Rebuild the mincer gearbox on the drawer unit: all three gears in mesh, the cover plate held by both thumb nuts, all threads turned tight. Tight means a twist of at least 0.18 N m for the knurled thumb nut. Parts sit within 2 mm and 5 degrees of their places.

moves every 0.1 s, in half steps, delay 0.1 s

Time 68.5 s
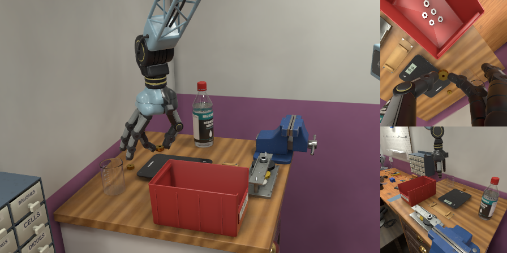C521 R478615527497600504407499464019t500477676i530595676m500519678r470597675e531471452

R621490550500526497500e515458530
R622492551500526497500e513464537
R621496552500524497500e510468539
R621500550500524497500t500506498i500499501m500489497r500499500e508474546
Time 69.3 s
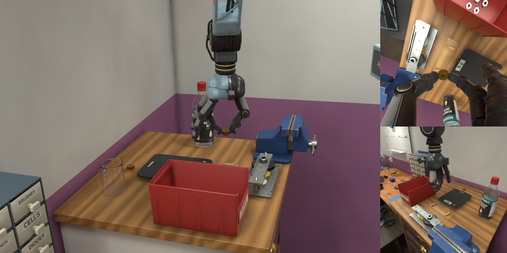C521 R528614547499600505400499497019t500477676i530594676m500519678r470594676e536456470

R614532545502524499500t500503499i500505498m500494498r500505498
R600544541500520500500i500508496r500508496
R584552534500516500500t500504499i500507496m500493498r500508496
R554558520499510498500t500505498i500503498m500492497r500504498
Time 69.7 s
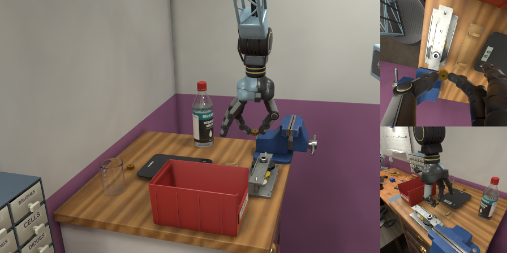C521 R551620556500600505401500514020t500476676i530598675m500519678r470598675e534458487

R525558508t500506498i500499501m500490497r500499501
R506544500t500507498i500496502m500489496r500495502
R500526500t500508498i500495502m500488496r500495503
R500512500m500488495r500496502
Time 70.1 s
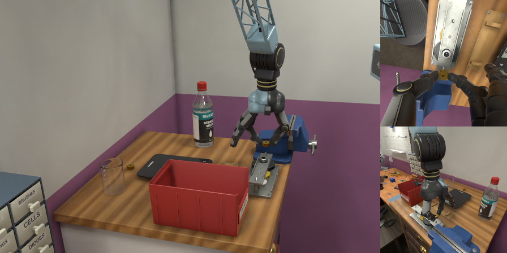C521 R558632559501600505402500518020t500476676i530600674m500519678r470600674e530468496

Rt500505498i500497501m500491497r500497501
R500500500t500503499i500502499m500494498r500501499
Ri500506497r500506497
Ri500508496r500508496
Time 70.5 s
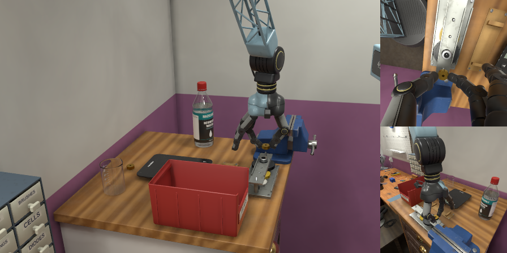C521 R558633559501600505402500518020t500476676i530596675m500519678r470596676e529469496

Ri500507497r500507496
R500500500
R500508500i500503498r500504498e493512495
R503514500
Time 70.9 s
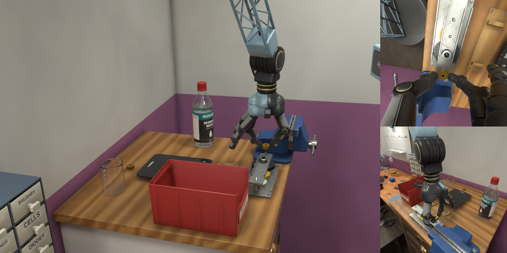C521 R558633559501600505402500518020t500476676i530605671m500519678r470604671e529469496

R503520500
R501522502
R501518502
R500512500
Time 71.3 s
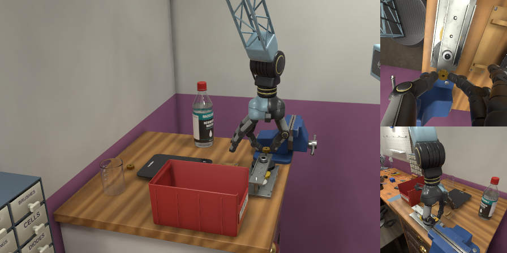C521 R558637559501600505402500518020t500476676i530606670m500519678r470607670e528473497

R500506500
Rt500505499m500493498r500499500
Rt500505498i500497502m500491497r500497502
Rt500506498i500494504m500490497r500494503
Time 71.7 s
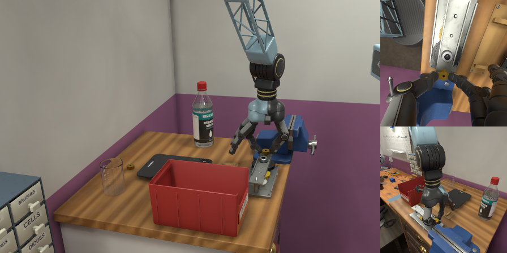C521 R558638559501600505402500518020t500476676i530606670m500520678r470606670e527475497

Rt500505498i500496503m500492497
Rt500501500i500501499m500497499r500500499
Rt500499500i500504497m500501500r500504498
hold
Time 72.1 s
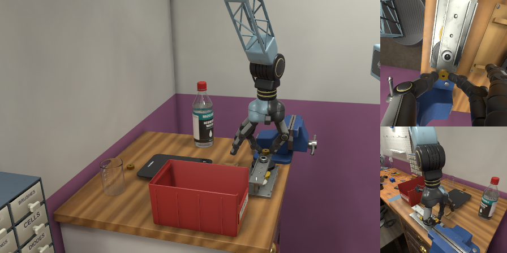C521 R558638559501600505402500518021t500476676i530603672m500520678r470602672e527475497

Rt500499500m500501500
Rt500498500m500501500
Rt500496500m500503500
Rt500496500m500504500
Rt500498500i500504498r500504497
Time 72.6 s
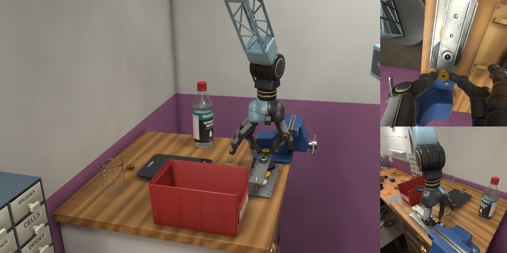C521 R558639559501600505402500518027t500473676i530606670m500523678r470606671e527475497

Ri500510494r500511492
R500500500503500500500i500514491r500514491
R500500494512502498500i500512491r500511492
R500498487523502496500i500508494r500508494
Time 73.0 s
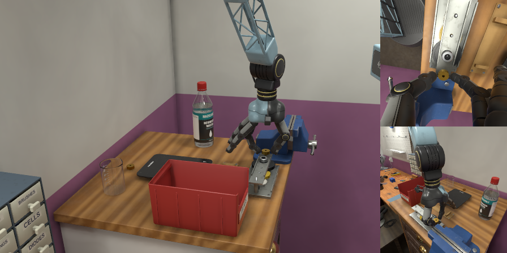C521 R558639559501600506402500518031t500472676i530619662m500526679r470618662e527475497

R497494463529500494500i500503497r500505496e490506396
R502490446529500494500i500504496e498496389
R518490456520500496500i500502498r500501499e502498425
R533496480e497512463
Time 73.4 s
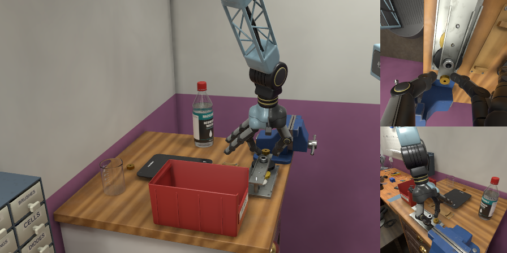C521 R558637552505597525402500519031t500472676i530624658m500526679r470624657e525476479

R525506511e493520501
R507510530r500502498e492518525
R501508538e495510538
R510506546e495512538
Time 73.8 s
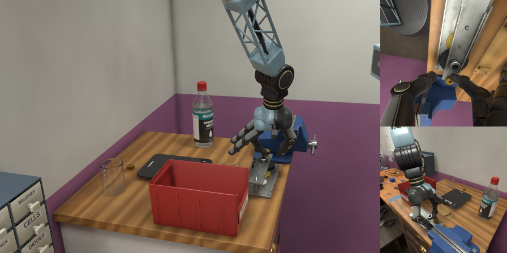C521 R561638553504597526402499518032t500472676i530624657m500527678r470622659e525478476

R521504543r500503497e496514535
R517502535m500489498e497508534
R476500531m500486497e508482543
R434500527m500485497e519460550
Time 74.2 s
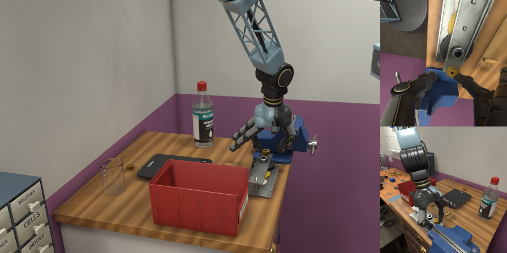C521 R563638561505596526402500519037t500472676i530624657m500532680r470622659e524480483

R439498505m500493498e517464523
R478498477m500501500e505486485
R498500457e497500463
R491500452t500504499m500503501e498498457
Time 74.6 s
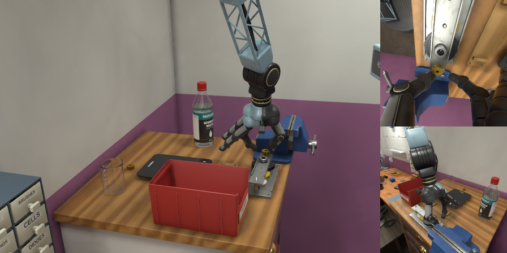C521 R555638561506596526402500519031t500468677i530624657m500523677r470622659e526474487

R479496460m500502501e505486469
R483492467t500509498e509480479
R528494471t500509498e497506463
R570498477t500507498e486540449
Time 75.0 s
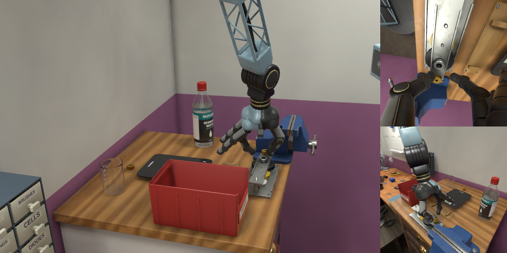C521 R553637553505596526402500519031t500471676i530624657m500525678r470622659e527472480

R561504501t500501500e482546473
R526508525t500498500e489528515
R511510538t500498501m500485497e493514535
R510506536e497508537
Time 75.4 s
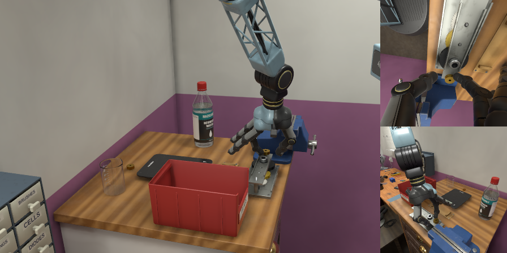C521 R561638554504596526402499519036t500474675i530624657m500533680r470622659e524479476

R520500533m500488497e496510529
R519500534m500486497e497508531
R479500534m500482496e507484539
R437500527m500483496e517458551
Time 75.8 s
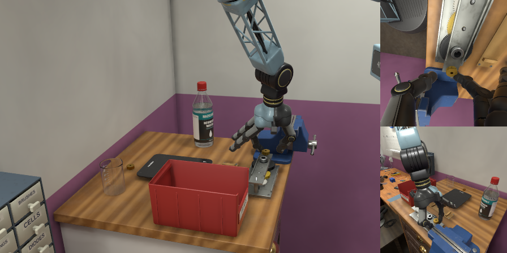C521 R563638561505596526402500519034t500472676i530624657m500530679r470622659e524480482

R440498504m500492498e515464524
R476500475m500503501e505486485
R495500457m500507502e499500462
R490500451t500503499e500496460
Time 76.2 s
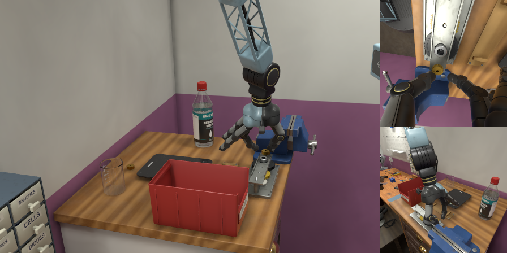C521 R555638561506596526402501519028t500469677i530624657m500520677r470622659e526475487

R479496457t500506498e505486469
R483494467t500508497e507482478
R526492472t500509497e498508460
R571498479e484540448
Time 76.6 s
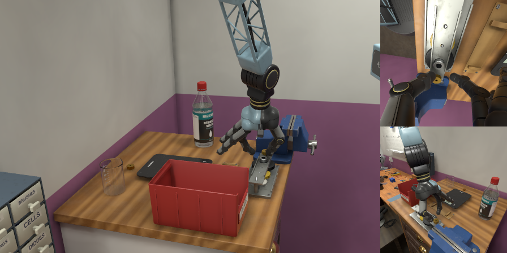C521 R552637553505596526402500519030t500471676i530624657m500525678r470622659e527473480

R562504499t500501500e482546473
R525508526t500498501e489530515
R504508539e494512534
R510504546e495510538
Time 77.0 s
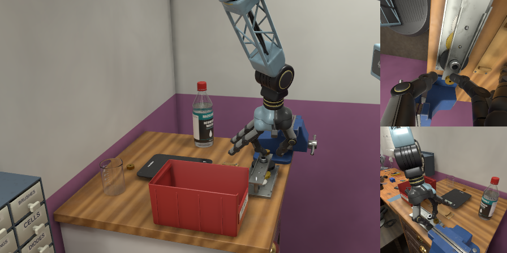C521 R561638553504597526402499518030t500474675i530624657m500527677r470622659e524479474

R519504541e496514535
R518504537m500490499e497510537
R476504531m500486498e507484542
R432502529m500486497e517458551
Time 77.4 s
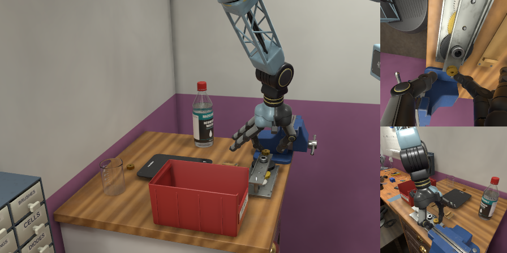C521 R563638561505596526402500519036t500473675i530624657m500532679r470622659e523481481

R436498520m500494498e517462538
R472498511m500501500e508482519
Rm500503501e501498502
Rm500503501
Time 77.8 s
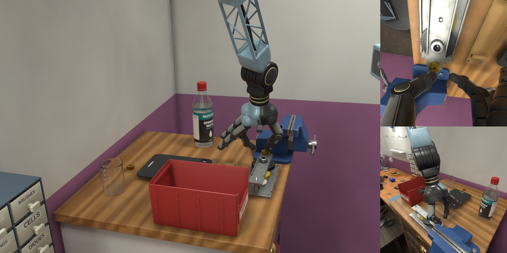C521 R554638565505596526402500519028t500472676i530624657m500523677r470622659e526475489

hold
hold
R503500482
R506500464
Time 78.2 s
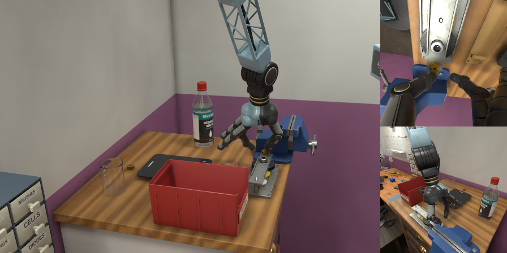C521 R554638564505596526402500519029t500472676i530624657m500525678r470622659e526475489

R501500455
R490500454t500503500e500496463
R479496460t500506499e505484472
R481494466t500508499e507480478
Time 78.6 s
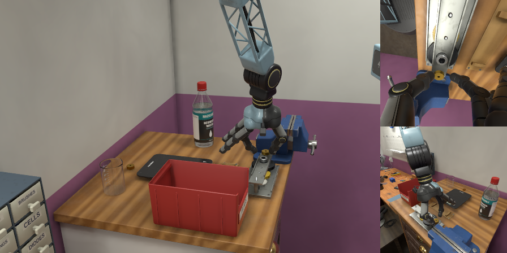C521 R554638556505596526402500519035t500467677i530624657m500525678r470622659e526475482

R525494471t500508499e499508462
R571498479t500505499e486542449
R561504501t500501499e484546475
R523508527t500499500e489528515
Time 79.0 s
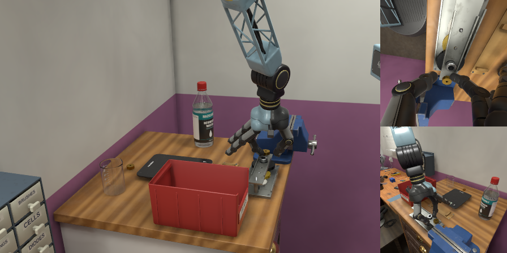C521 R561637551505596526402500519028t500474676i530624657m500525678r470622659e525477474

R502508540t500498500e494512534
R510504546m500501501e495510538
R519504541e494512536
R517504535m500490499e496510535
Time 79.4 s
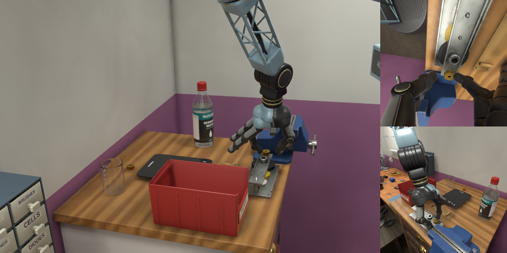C521 R562638558504597526402499518039t500473676i530624657m500535679r470622659e524480477

R476504531m500487498e507484542
R434502527m500486497e517460548
R440498504m500494499e515462521
R478498477m500501500e504484483
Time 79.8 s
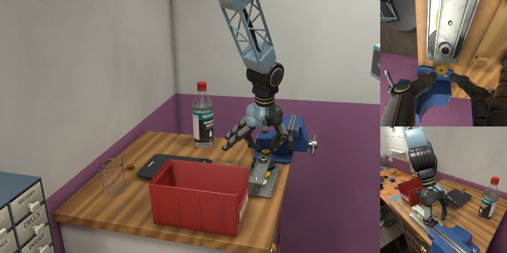C521 R555638564505596526402500519027t500472676i530624657m500523677r470622659e525478485

R496498459e499498462
R491500452e500496460
R478496458t500505499m500502500e507484471
R483494467t500507498e507480478
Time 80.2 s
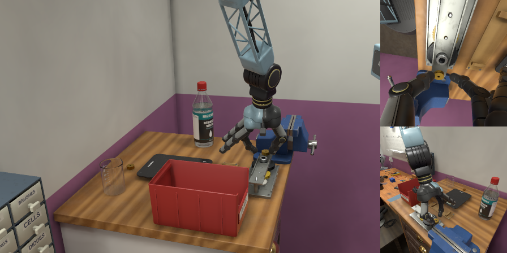C521 R554638556505596526402500519034t500467677i530624657m500525678r470622659e526476481

R526494472t500508498e497508463
R571498476t500505499e486542449
R561504501t500501500e484546475
R523508527t500499500e488530510
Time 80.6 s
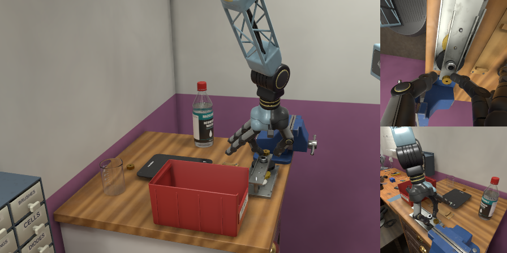C521 R561637551505596526402500519028t500474675i530624657m500526678r470622659e525477473

R502508540t500498501
R511506543m500499501
R518504537m500495500
R517504533m500490500
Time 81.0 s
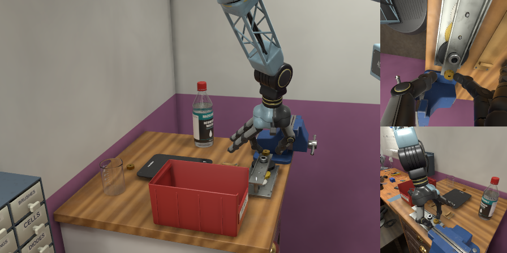C521 R562638558504597526402499518039t500472676i530624657m500535679r470622659e523481476

R478504532m500487499e506486544
R435502529m500486498e516460550
R441500505m500493498e514464522
R476498475m500501500e504484480
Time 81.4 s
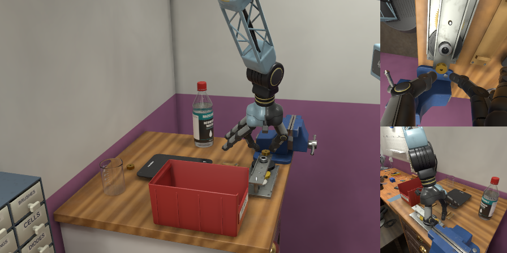C521 R555638564505596526402500519027t500472676i530624657m500522678r470622659e524478485

R496498459e500498463
R490500454t500503499m500504500e502496462
R479498460m500502500e506484474
R480494467t500507498e507480478
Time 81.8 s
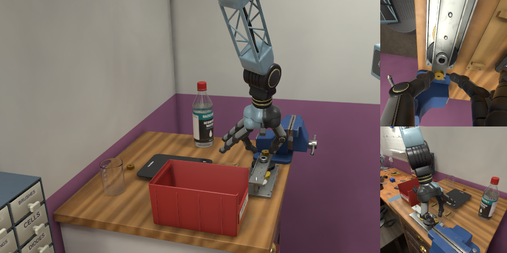C521 R554638556506596526402501519034t500467677i530624657m500525678r470622659e525476480

R518494474t500508498e498502467
R557498483t500505499e489534459
R554504504t500501500e486542480
R526508525t500499500e488530510
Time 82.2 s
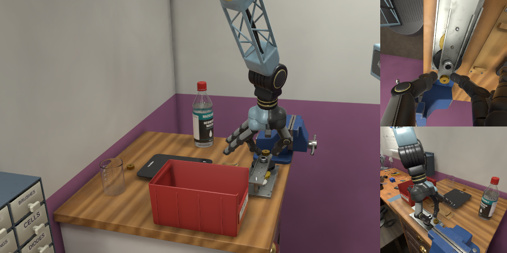C521 R559637552505596526402500519028t500474675i530624657m500525678r470622659e525477474

R514508535e492520528
R517504533e494516526
R527504529e494518526
R523504527t500499500m500492499e495516525
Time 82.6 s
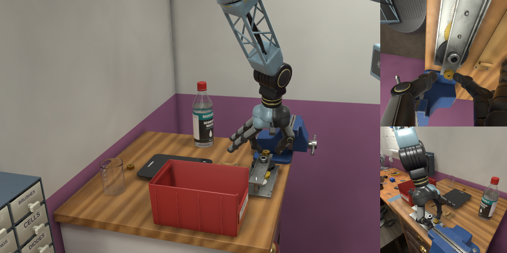C521 R561638558504597526402499518037t500473675i530624657m500534679r470622659e523481476

R486504527m500488498e503492531
R450502524m500486497e511468538
R450498516e512468529
Rm500499500e506486513
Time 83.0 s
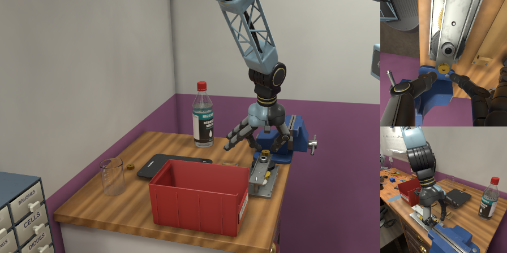C521 R557638563505596526402500519027t500472675i530624657m500523677r470622659e524480482

R497498500m500503501
hold
hold
hold
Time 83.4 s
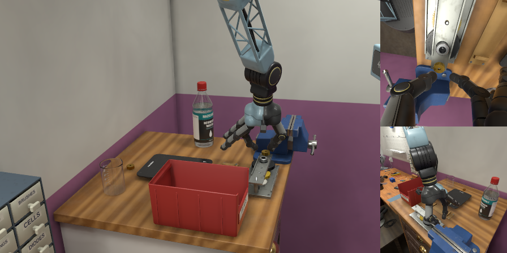C521 R556638563505596526402500519029t500472675i530624657m500525678r470622659e525478484

R500500484
R497500469
R489500462
R482500463t500501500
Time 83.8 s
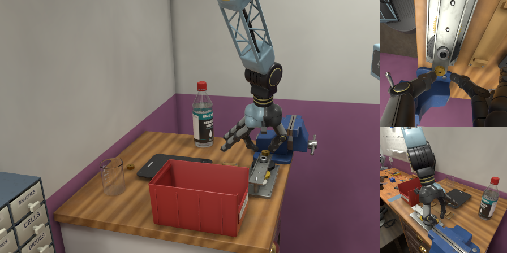C521 R556638560505596526402500519031t500471676i530624657m500525678r470622659e525478482

R473498468e507480481
R475494471t500504500e508478485
R515494477t500505499e499502472
R558498485t500503500e489534459
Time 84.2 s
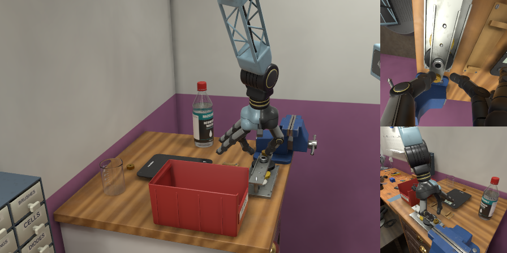C521 R552637553505596526402500519030t500471676i530624657m500525678r470622659e526474477

R556504505t500501500e485544476
R528508524e488532510
R513508534t500499500e492520528
R517504533e494516526
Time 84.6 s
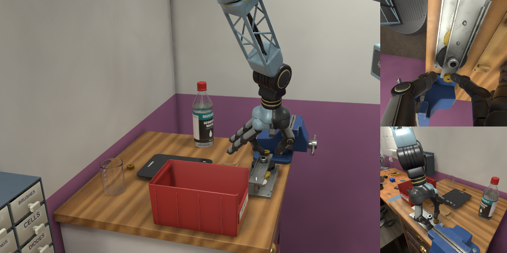C521 R560638555505596526402500519031t500473676i530624657m500527678r470622659e524481473

R527504529e494520526
R525504529m500493499e495514528
R486506527m500489499e503494534
R447504521m500487498e510470533
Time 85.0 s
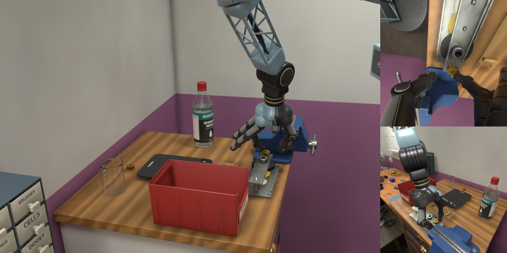C521 R564638561504596526402499519037t500472676i530624657m500532679r470622659e523483478

R448500500e512468514
R475498477m500499500e507482486
R487498463m500503500e505490475
R482500463e505488475
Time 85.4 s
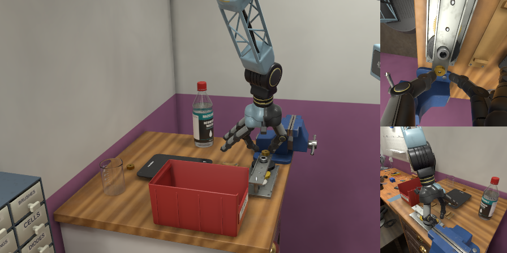C521 R556638560505596526402500519029t500471676i530624657m500523678r470623659e524478481

R473496468t500503499m500502500e509480482
R477494473e508476485
R516494476t500506499e499502472
R560498484t500503500e489536459
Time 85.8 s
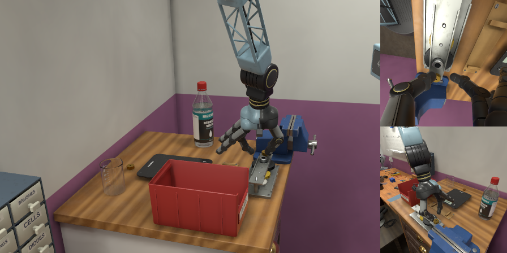C521 R552637554505596526402500519030t500471676i530624657m500525678r470623659e526474477

R555504503t500501500e486544478
R527508522t500499500e489532509
R513508534e492520528
R519504534e493516529
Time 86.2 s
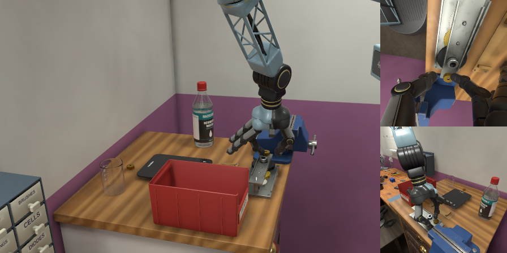C521 R560638555505596526402500519031t500473676i530624657m500527678r470623659e524481473

R527504532e493520529
R523504530m500494500e494518524
R488506529m500491500e501496528
R448506523m500490499e510470536
